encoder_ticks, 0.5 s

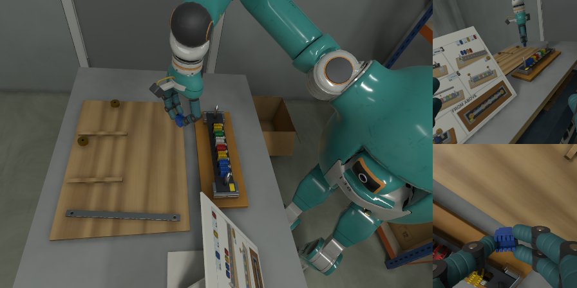R joints 81 116 -45 116 -69 90 -62, 393 -431 963, 1 -4 -100, 1 -100 4, 15, tips 0 -17 145, 12 15 146, -12 16 146. L joints 47 50 22 123 -63 77 -132, 419 159 1069, 14 -97 -20, -96 -9 -28, 126, tips 0 75 145, 12 -74 147, -12 -74 147. Torso joints 379. Base. Camera 709 -100 1439, -52 -35 -78, -69 70 15
2966,3368,1534,3366,1259,3074,1339,15,0,-17,145,12,15,146,-12,16,146,2584,2617,2304,3453,1327,2927,543,126,0,75,145,12,-74,147,-12,-74,147,379,0,0,2048

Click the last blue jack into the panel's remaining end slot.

3079,3578,1416,3599,1338,2975,827,0,0,-6,140,12,6,143,-12,9,143,2585,2618,2303,3452,1327,2927,545,126,0,75,145,12,-74,147,-12,-74,147,379,0,0,2048
